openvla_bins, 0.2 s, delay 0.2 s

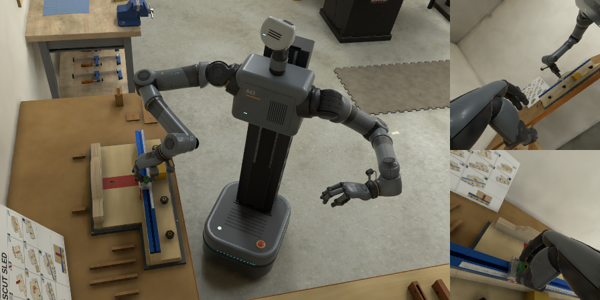R -298 108 1678, -12 69 72, -99 -14 -3, 21, tips 17 27 123, 25 63 125, 6 66 125, -14 43 56. L 377 184 1596, -71 58 40, 67 37 65, 49, tips 17 -14 123, 27 -79 124, 6 -79 124, -13 -40 67. Base. Camera 1454, 8 -69 -72

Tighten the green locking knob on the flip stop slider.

128 128 128 134 77 75 75 128 124 128 128 132 128 128 132 128 128 128 128 128 128 128 128 128 128 129 128 128 128 128 128 128 128 128 128 128 128 128 128 128 128
